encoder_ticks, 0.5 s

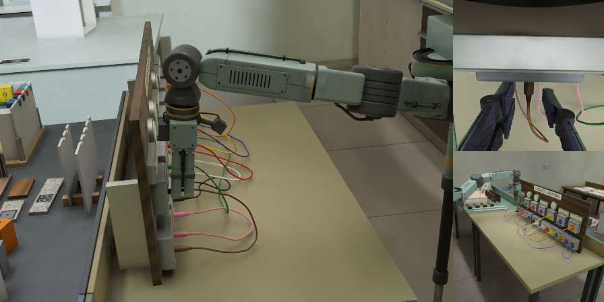R joints -51 109 89 61 -105 -94 -13, 845 205 184, 11 0 -99, 2 -100 0, 34. Torso joints 619. Base. Camera 814 1271 723, -5 -91 -41, -99 9 -7
1465,3291,3061,2745,849,979,1904,34,619,0,0,2048

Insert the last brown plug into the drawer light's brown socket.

1464,3321,3064,2733,821,963,1912,36,619,0,0,2048
